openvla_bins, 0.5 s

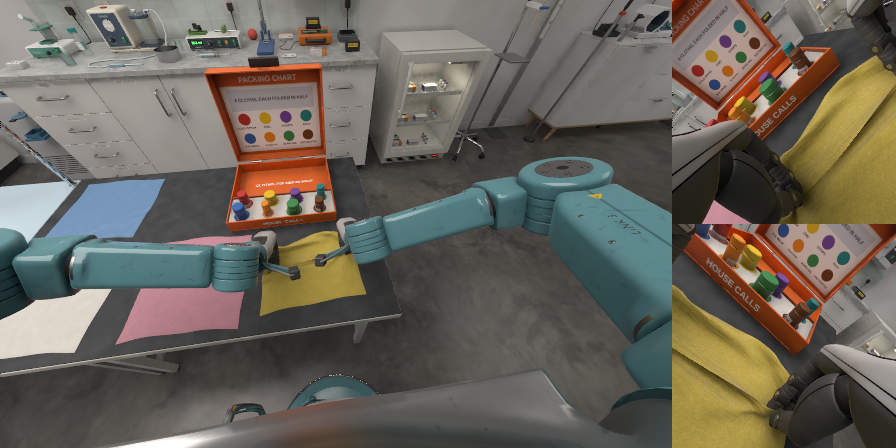R 25 66 596, 0 61 79, -14 -78 61, 0, tips 13 40 123, 22 49 125, 4 53 123. L -157 95 573, -1 59 81, 13 80 -58, 0, tips 15 -35 122, 20 -42 123, 5 -43 123. Base. Head -8 52. Camera 525, 0 -62 -79

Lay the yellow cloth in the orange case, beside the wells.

127 125 124 128 128 128 0 128 130 128 128 128 128 128 126 127 128 124 123 128 128 128 1 128 128 128 128 128 128 128 128 128 128 128 128 128 128
